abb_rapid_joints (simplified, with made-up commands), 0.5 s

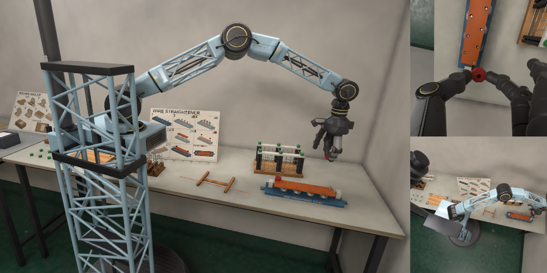R joints 54 57 -25 63 23 65 -96, 407 -786 208, 0 1 -100, 95 30 0, 22, tips 0 -24 175, 30 95 176, 0 22 177, -30 94 177. Torso joints 575. Base. Camera -694 -687 653, 85 38 -36, 41 -91 2
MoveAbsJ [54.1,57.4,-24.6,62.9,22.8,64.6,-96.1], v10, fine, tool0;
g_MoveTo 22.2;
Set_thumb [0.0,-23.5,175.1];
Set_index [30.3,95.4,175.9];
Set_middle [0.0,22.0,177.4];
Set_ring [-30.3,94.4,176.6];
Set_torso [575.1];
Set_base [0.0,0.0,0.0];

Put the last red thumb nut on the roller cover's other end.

MoveAbsJ [57.4,68.2,-23.7,53.5,25.0,62.2,-96.5], v300, fine, tool0;
g_MoveTo 7.5;
Set_thumb [0.0,-13.6,171.7];
Set_index [30.3,95.5,175.8];
Set_middle [0.0,5.1,171.5];
Set_ring [-30.3,94.8,176.3];
Set_torso [576.0];
